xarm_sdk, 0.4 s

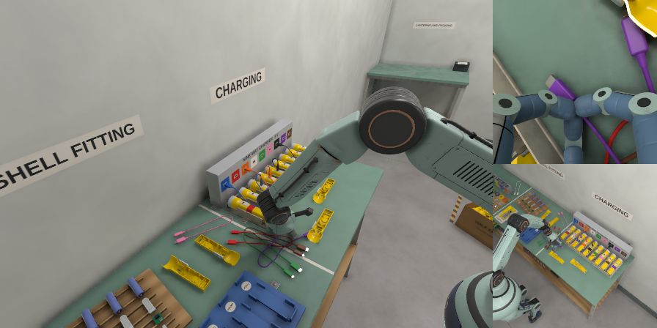R 537 -16 5, 11 -54 -84, -16 82 -55, 1, tips 0 -7 131, 8 3 132, -9 3 133. Base. Camera 243 573 679, 52 -67 -53, -80 -59 -4
arm.set_servo_cartesian([537.3, -16.3, 4.8, -146.6, 0.2, -168.9])
arm.set_gripper_position(5)
arm.move_thumb(0.0, -7.2, 130.5)
arm.move_index(8.2, 3.2, 132.2)
arm.move_middle(-8.7, 3.2, 132.6)
base.move(0.0, 0.0, 0.0)

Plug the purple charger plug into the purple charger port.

arm.set_servo_cartesian([537.0, -17.2, 21.6, -146.5, 0.2, -169.0])
arm.set_gripper_position(0)
arm.move_thumb(0.0, -0.3, 126.6)
arm.move_index(-3.3, -1.7, 123.7)
arm.move_middle(2.9, -1.8, 124.0)
base.move(-0.1, 0.1, 0.0)
